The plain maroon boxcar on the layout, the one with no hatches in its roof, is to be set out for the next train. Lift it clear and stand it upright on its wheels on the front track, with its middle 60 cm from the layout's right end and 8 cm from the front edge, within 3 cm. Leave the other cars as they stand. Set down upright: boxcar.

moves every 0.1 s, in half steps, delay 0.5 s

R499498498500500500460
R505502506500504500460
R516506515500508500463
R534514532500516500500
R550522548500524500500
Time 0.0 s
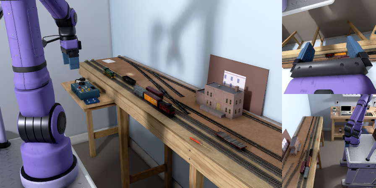C520 R424576549500600501453500588094e418482454

R562528561500530500500
R570530568500534500500
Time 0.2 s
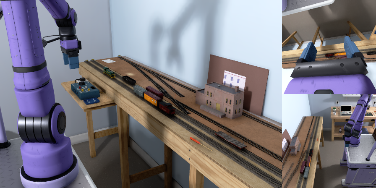C520 R425576549500600501453500588071e418482454

R575532572502536499500
R578534572502536499500
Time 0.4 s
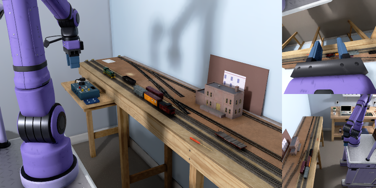C520 R429577553500600500459500591044e419482459

R577534570500536500500
R575534572500536500500
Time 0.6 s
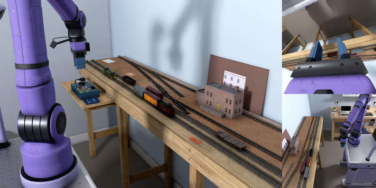C520 R434580557500600500466500594044e419482463

R575534572502536499500
R574534570502536499500
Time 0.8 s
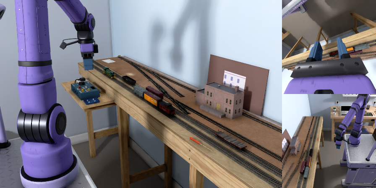C520 R444584567500600500483500598044e423483478

R574536570502536499500
R574536570500536497500
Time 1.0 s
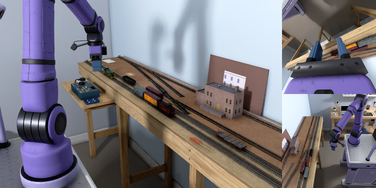C520 R450587573500600500493500600044e425484483

R575538572500536500500
R572538571500536500500e530556585
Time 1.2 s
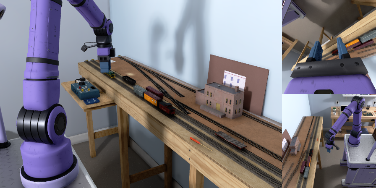C520 R459591582500600500507500600044e428487494

R573540568502536499500
R571540570502536499500
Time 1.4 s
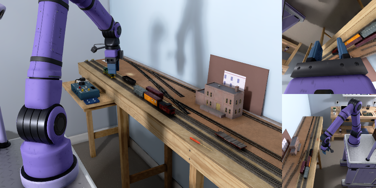C520 R469597591500600500524500597044e434493508

R574542567502536499500
R573546568502536499500
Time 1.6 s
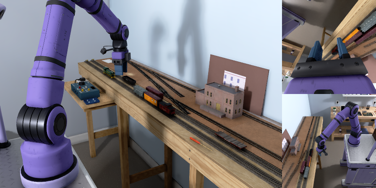C520 R476600597500600500534500594044e436496513

R570548568502536499500
R570550565500536500500
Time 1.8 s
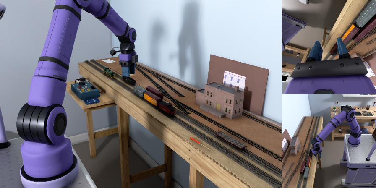C520 R484605605500600499547501588044e440502522

R564552560500534500500
R556556556502532499500
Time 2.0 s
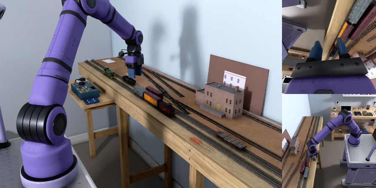C520 R492609613500600499558501581044e443510531

R540548540502526499500
R524534522502516499500
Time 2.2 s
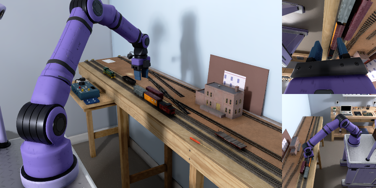C520 R502616623500600500571500570044e450523542

R511516512502508499500
R505508506502504499500
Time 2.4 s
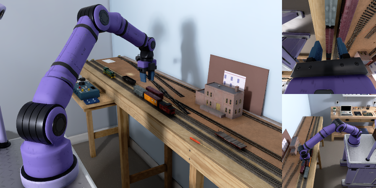C520 R508621628499600499578501562044e453528546

R501502502
R499500498500502500500
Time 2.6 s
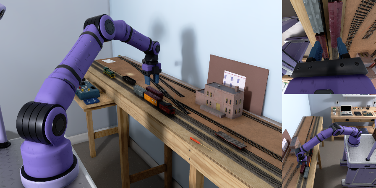C520 R514629634499600499586501551044e458542553

hold
hold
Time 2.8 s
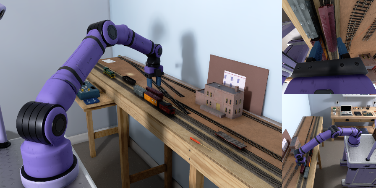C520 R516631636500600500588501548044e459545555

R499496498
hold
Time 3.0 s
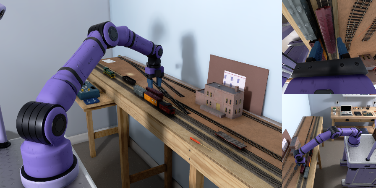C520 R516631636500600500588500548044e460546555

hold
R498494497
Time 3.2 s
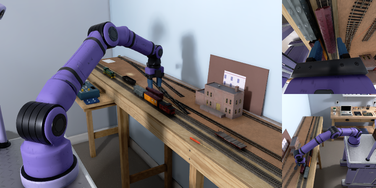C520 R516632636500600500588500547044e460546555

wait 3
R497502500
R496506501
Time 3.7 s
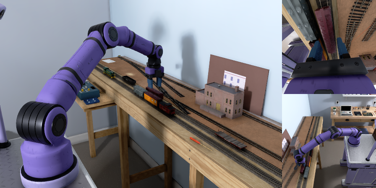C520 R516631636500600500588500547044e460546555

R496510501
R497510500502498499500
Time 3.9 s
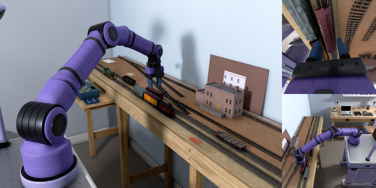C520 R516631636500600500588500547044e460546555

R499512498
R499516498
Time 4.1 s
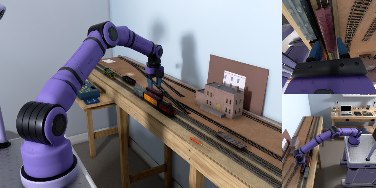C520 R516631636500600500588500547044e460546555

R499522498
R499524498
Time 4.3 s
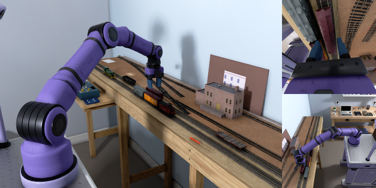C520 R515633636500600500588500547044e460547555

R499522498
R499516498
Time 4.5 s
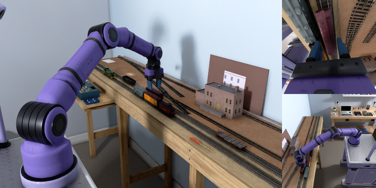C520 R515634637500600500588500548044e460547556

R499508498
hold
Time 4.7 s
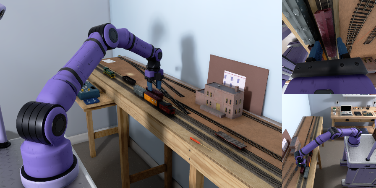C520 R515636637500600500588500548044e460548556

hold
hold
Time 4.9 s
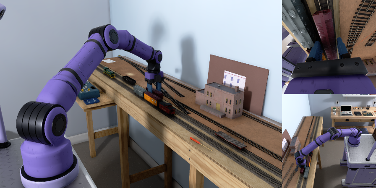C520 R516640637500600500588500548044e460550557

R499496498500500500497
hold
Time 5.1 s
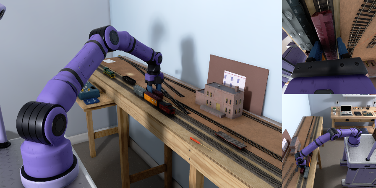C520 R516641637500600500588500548044e460550557

R498498497500500500497
hold
R499496498500500500497
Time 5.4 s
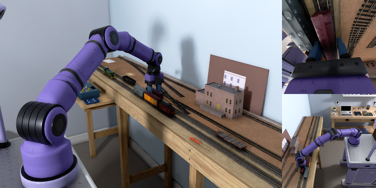C520 R516641637500600500588500548044e460551557

hold
R499498498500500500497
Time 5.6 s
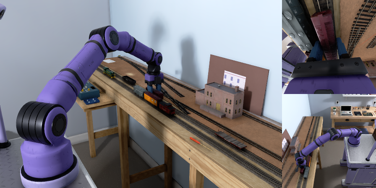C520 R516641637500600500588500548041e460551557

hold
hold
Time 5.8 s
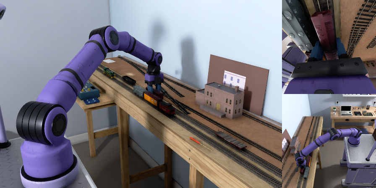C520 R515641637500600500588500548039e460551557

R499498498500500500497
hold
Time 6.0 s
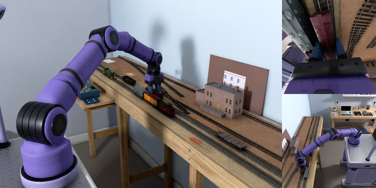C520 R515641637500600500588500548036e460551557

hold
hold
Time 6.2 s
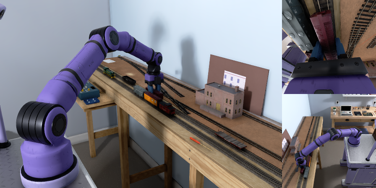C520 R515641637500600500588500548036e460551557

hold
R499484498
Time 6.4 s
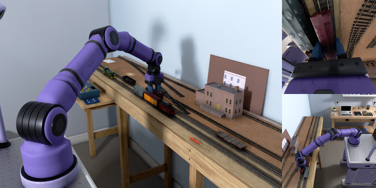C520 R515641637500600500588500548036e460551557

R499468496
R499450496
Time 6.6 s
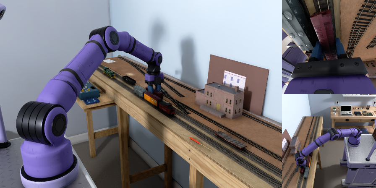C520 R515641637500600500588500548036e460551557

R503444490
R514446468
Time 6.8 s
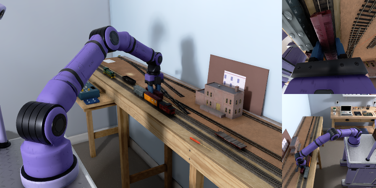C520 R515641637500600500588500548036e460551557

R526454441
R540466419
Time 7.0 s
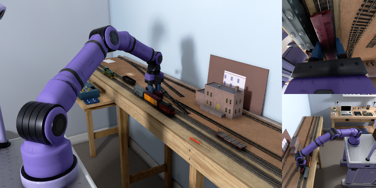C520 R515639637500600500588500548036e460550557

R546480407
R547490401
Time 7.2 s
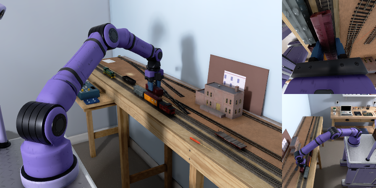C520 R516634636500600500588500548036e460548556

R547494401
R549496397500502500500
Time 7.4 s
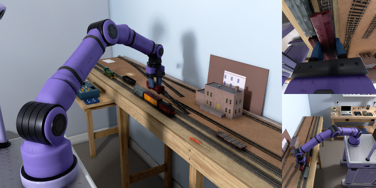C520 R518629632500600500588500548036e460543553

R548496400
R548496400
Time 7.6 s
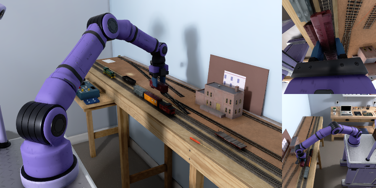C520 R524626620500600500588500548036e462534546

R550496399
R547498398
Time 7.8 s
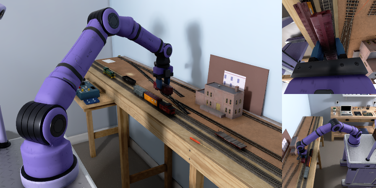C520 R530625609500600500588500548036e464529541

R548496400
R550496399
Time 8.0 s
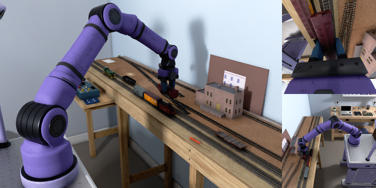C520 R535625598500600500588500547036e467525536

R547496401
R540498399
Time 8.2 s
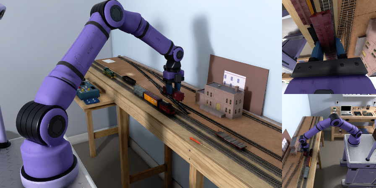C520 R541625587500600500588500547036e470522531

R533498394
R526496394502502499500
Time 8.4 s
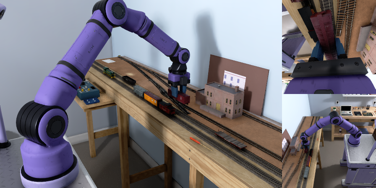C520 R547625576500600500588500547036e473520527

R519498391
R514496391
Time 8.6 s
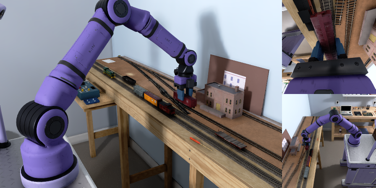C520 R551625568500600500588500547036e474519524

R513498389
R515496392
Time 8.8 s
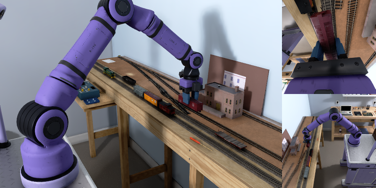C520 R556625557500600500588500547036e477517519

R519498391
R529498391
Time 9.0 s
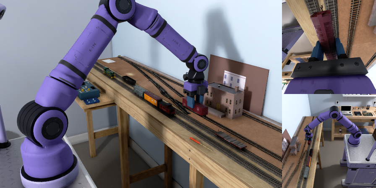C520 R559625545500600501588499547036e479515514

R539500394
R544502401
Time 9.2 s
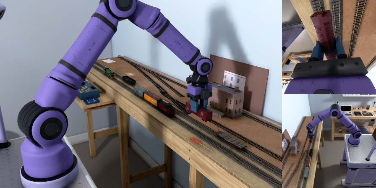C520 R561625530500600501588499547036e481511505

R547506401
R544514408
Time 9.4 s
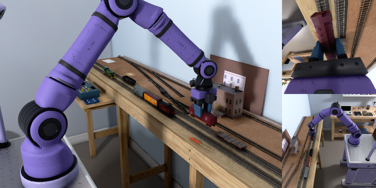C520 R562625521500600501588499547036e482510503

R538522417
R531528435
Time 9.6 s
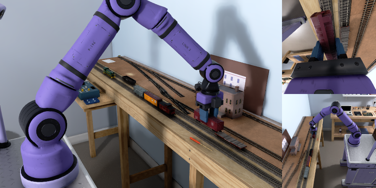C520 R567626509500600501588499547036e484510497

R523532453
R513530473
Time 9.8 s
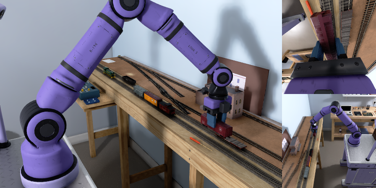C520 R572626498500600501588500547036e488511493

R503524488
R499514496
